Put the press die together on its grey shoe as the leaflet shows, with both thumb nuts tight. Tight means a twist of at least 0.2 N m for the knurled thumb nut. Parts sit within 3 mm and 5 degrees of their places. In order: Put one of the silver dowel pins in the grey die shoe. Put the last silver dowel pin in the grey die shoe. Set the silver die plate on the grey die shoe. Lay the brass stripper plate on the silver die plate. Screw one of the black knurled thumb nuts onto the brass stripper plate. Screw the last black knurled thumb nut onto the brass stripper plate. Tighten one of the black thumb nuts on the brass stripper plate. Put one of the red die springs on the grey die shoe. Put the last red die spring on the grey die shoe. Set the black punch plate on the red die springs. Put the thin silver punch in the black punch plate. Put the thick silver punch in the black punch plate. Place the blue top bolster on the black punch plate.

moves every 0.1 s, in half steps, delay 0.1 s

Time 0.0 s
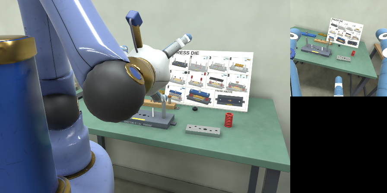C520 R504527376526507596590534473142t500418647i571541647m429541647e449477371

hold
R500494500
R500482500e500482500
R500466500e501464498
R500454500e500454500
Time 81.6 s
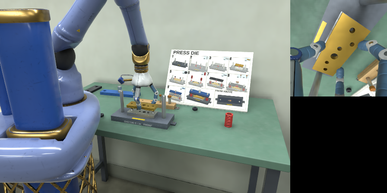C520 R495598495501600501538499592071t500464647i538527647m461527647e473473447

R497506501
R500506500
R500506500
R500506500
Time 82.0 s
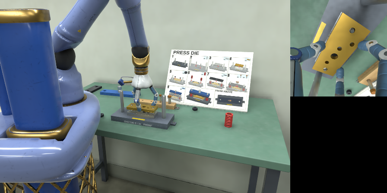C520 R495600495501600501538499592071t500464647i538527647m461527647e474474448

R497506501
R498506499
R500508500
R500504500
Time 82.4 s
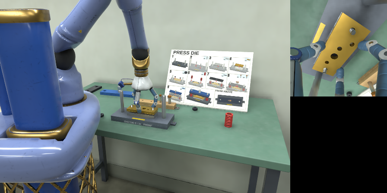C520 R495603495501600501538499592071t500464647i538527647m461527647e476476450

R500500500
hold
R500498500
hold
Rt500484500i517510499m485509500
Rt500470499i520512498m480512498
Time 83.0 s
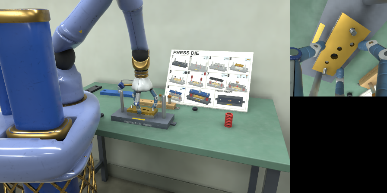C520 R495604495501600501538499592071t500463647i538527647m461527647e476476450

Rt500470499i520512498m480512498
R500502500t500474496i515508497m486507497
Rt500492499i504499500m497499500
Rt500501501i498495501m502495501
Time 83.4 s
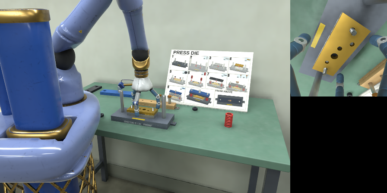C520 R495604495501600501538499592123t500432646i559539645m441538645e477476450

Rt500506502i496494502m504495502
Ri497496501m503497501
hold
Rt500501500m501499500
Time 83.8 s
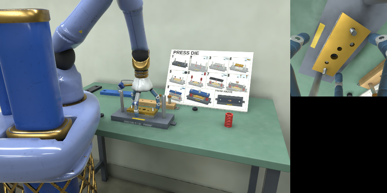C520 R495604495501600501538499592116t500434647i557534646m443534647e477476450

hold
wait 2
R501480506t500504500i496497500m504497500
R503456509e477484484
R504428508i495497500m504497500
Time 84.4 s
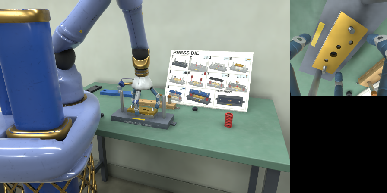C520 R495599496501600501538499592108t500438647i554531646m446531647e474474449

R503410502t500502500i496497500m504498500
R500412500t500502500i497498500
R499424502t500503500e448474481
R500444500t500501500
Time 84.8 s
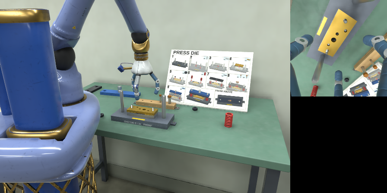C520 R495581497501600501538499592101t500440647i550529646m450529647e461466444

R500464500t500505500i490495500m509495500
R500482500t500501500i499500500m501500500
Rt500501500
R500498500m496502500
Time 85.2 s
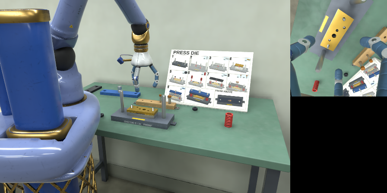C520 R495576497501600501538499592094t500443647i546527647m453527647e458465443

hold
hold
B495497500
B487492500
B479487499
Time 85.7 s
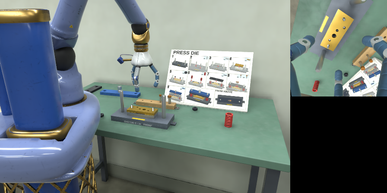C520 R496576497501600501538499592098t500442647i549529646m450529647e459465442

R502500497 B471483499
B466480499
B462478499
B461477499
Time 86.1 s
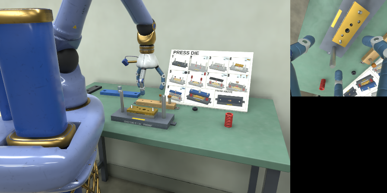C520 R502576484501600501538499592098t500442647i549529646m450529647e465465431

B461477499
B465479499
B471482499
B478487500
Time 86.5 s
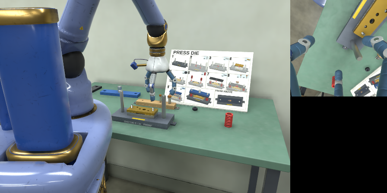C520 R513576466501600501539499592098t500442647i549529646m450529647e476465411

B487493500
hold
hold
hold
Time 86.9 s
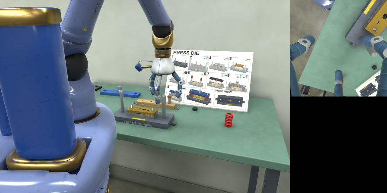C520 R515576461501600501539499592098t500442647i549529646m450529647e477465408

hold
hold
hold
hold
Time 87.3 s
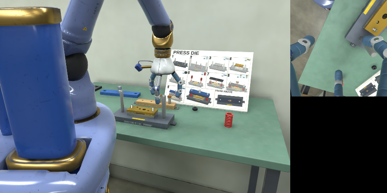C520 R515576461501600501539499592098t500442647i549529646m450529647e477465408

R499500502
R493504507499502502500
R486506513496506502500
R481508516495510504500e502492533
